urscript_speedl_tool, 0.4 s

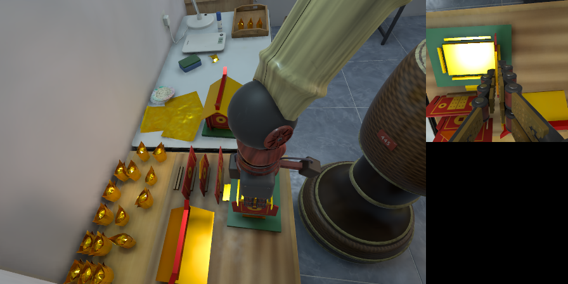R 33 470 174, 0 100 -1, -15 -1 -99, 2. Base. Camera 605, -11 80 59, 99 13 0

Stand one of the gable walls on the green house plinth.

speedl(in_tool([0.004, -0.003, 0.024, -0.02, 0.01, -0.02]), a=5)
rq_move(255)
set_base([0.000, 0.000, 0.000])
